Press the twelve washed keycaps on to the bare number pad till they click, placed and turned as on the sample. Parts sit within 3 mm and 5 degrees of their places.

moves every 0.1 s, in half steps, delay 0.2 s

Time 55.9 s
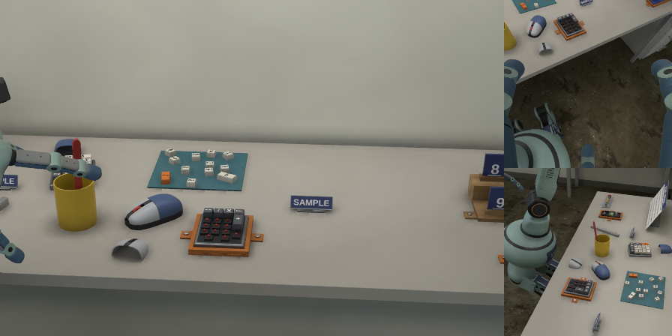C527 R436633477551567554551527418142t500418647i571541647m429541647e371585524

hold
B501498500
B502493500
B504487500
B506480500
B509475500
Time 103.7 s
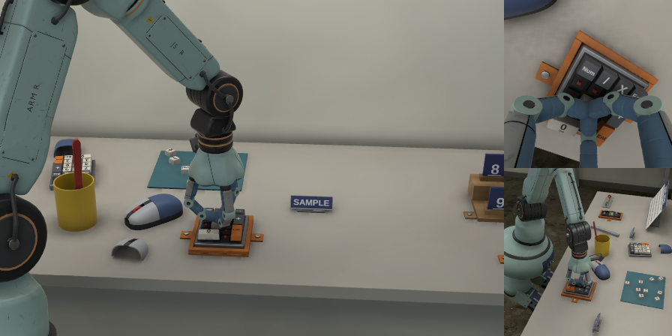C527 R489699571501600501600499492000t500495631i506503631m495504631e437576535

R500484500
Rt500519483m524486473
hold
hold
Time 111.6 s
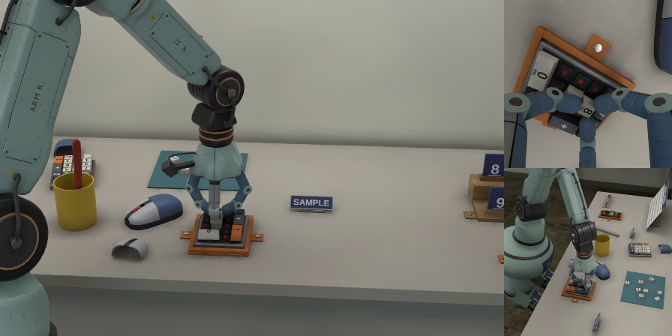C527 R489698576500600500507500600017t500483632i514508632m485508632e437577537

Ri500499500m501500500
Rt500500501i500499500m501500500
Rt500497500i502501500m498501500
Ri502502500m497501500
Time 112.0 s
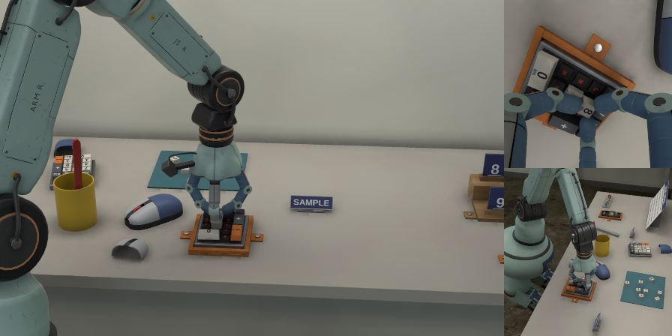C527 R489698576500600500507500600017t500484632i514507632m485508632e437577537

Rt500497500
Ri502502500m499501500
R500498500
R500494500
R500492500
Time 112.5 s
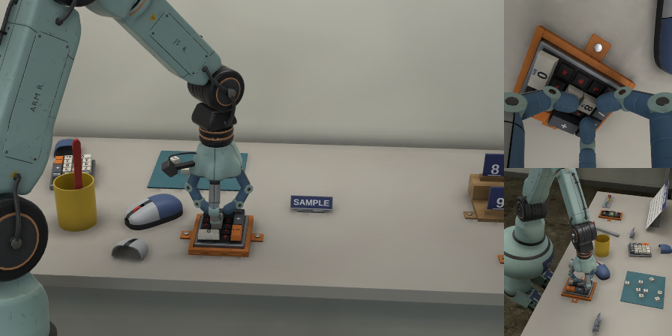C527 R489698576500600500507500600022t500481632i516509632m483509633e437577537

hold
hold
hold
Rt500505500i496498500m504498500
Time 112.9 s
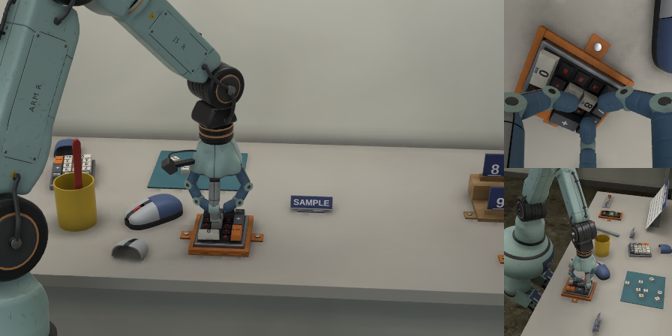C527 R489697576500600500507500600023t500480632i517510632m483510633e437577536

hold
Rt500505500i496498500m504498500
Rt500504500i496497500m504497500
Rt500504500i496497500m504497500
Rt500504500i496497500m504497500
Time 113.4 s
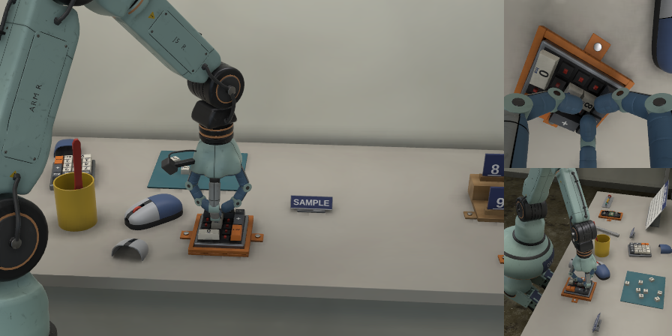C527 R489697576500600500507500600014t500485632i513508632m487508633e437577536

Rt500504500i496498500m505498500
Rt500504500i496498500m505498500
Rt500504500i496498500m505498500
Rt500505500i496498500m504497500
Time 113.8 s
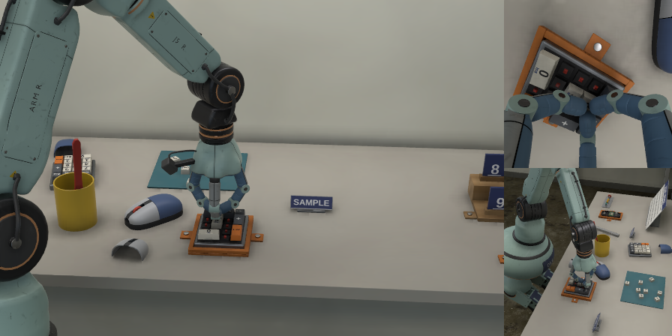C527 R489697576500600500507500600004t500490632i509505633m491505633e437577536

Rt500502499i497498498m503498498
R502502498t500503498i496498497m504497497
R502506498i495497497m505497497
R500512500t500503498m505497497
R500514500
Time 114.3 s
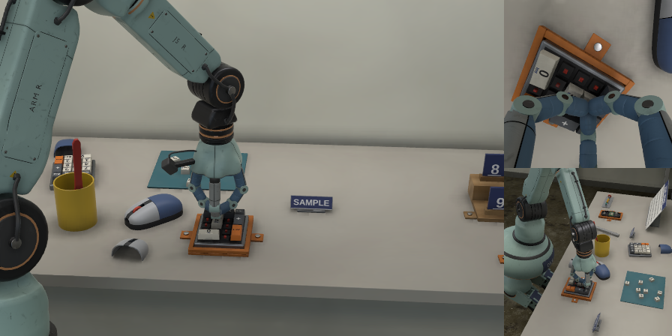C527 R490697576500600500507500600000t500493633i507504633m494504634e437577536

R498518500t500506496i491495494m509495494
R498522500t500514490i482490484m518490484
R498522498t500520484i475486474m525486473
R498522498t500520484i475486473m525486473
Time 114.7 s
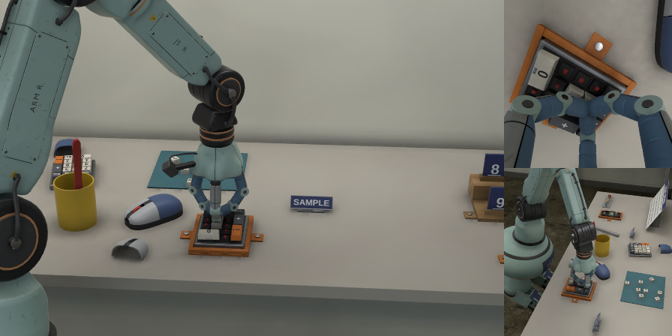C527 R490698576500600501507499600000t500493632i507503633m494503633e437577537

Rt500519485i476486475
R498510498
R498490498
R498480500
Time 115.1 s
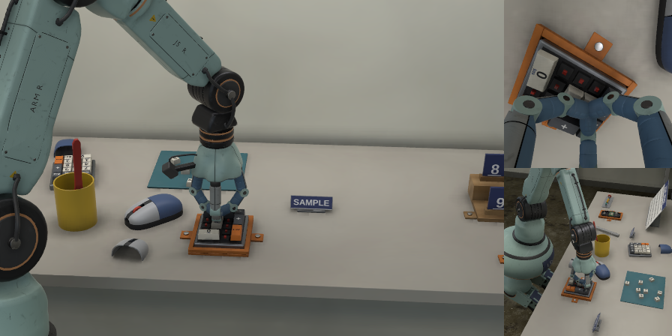C527 R490699576501600501507499600000t500495631i506503631m495503631e438577537

R500484500i476486474
R500494500
hold
hold
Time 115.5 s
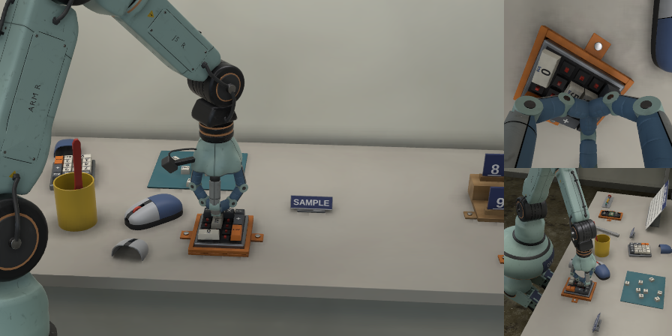C527 R490696576500600500507500600000t500495632i505503632m495503632e436576536

R499494506505510495500t500516486i478487477m522487476
R500488514512524490500t500504494i490494489m510494489
R499484528522542488500t500490500i506503498m494503498
R501484543531558485500t500484502i512508501m487508501
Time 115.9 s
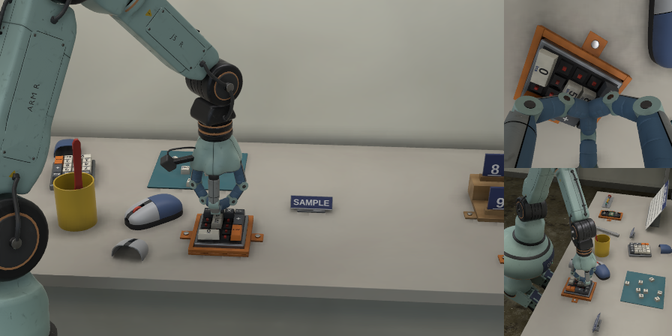C527 R490695577503600503512497599000t500495632i506503632m495503632e435576535

R500482559538574488500i512508502
R501484569543584495500t500492502
R502488571544586505500t500498500i504502501m497502501
R502490573540584515500
